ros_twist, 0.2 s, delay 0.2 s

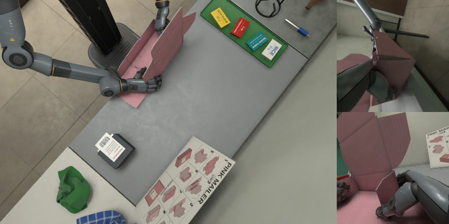R 503 -104 20, 4 85 -53, 94 15 30, 75, tips 32 4 125, 28 95 124, 6 95 125, -17 97 120. L 443 108 30, 69 9 -71, -12 99 1, 17, tips 13 -29 123, 25 -61 123, 6 -63 123, -14 -62 121. Base. Camera 767 -299 1011, -8 11 -99, 76 64 1

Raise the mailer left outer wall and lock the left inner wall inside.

right_twist: {linear: {x: 0.011, y: 0.003, z: 0.006}, angular: {x: 0.00, y: 0.00, z: 0.00}}
right_gripper: {position: 0.079}
right_thumb: {thumb_x: 0.002, thumb_y: -0.024, thumb_z: 0.006}
right_index: {index_x: 0.001, index_y: 0.023, index_z: 0.000}
right_middle: {middle_x: 0.000, middle_y: 0.024, middle_z: 0.000}
right_ring: {ring_x: -0.001, ring_y: 0.024, ring_z: -0.005}
left_twist: {linear: {x: -0.002, y: 0.002, z: -0.001}, angular: {x: 0.00, y: 0.00, z: 0.00}}
left_gripper: {position: 0.001}
left_thumb: {thumb_x: 0.000, thumb_y: 0.000, thumb_z: 0.000}
left_index: {index_x: 0.000, index_y: 0.000, index_z: 0.000}
left_middle: {middle_x: 0.000, middle_y: 0.000, middle_z: 0.000}
left_ring: {ring_x: 0.000, ring_y: 0.000, ring_z: 0.000}
cmd_vel: {linear: {x: 0.000, y: 0.000}, angular: {z: 0.00}}
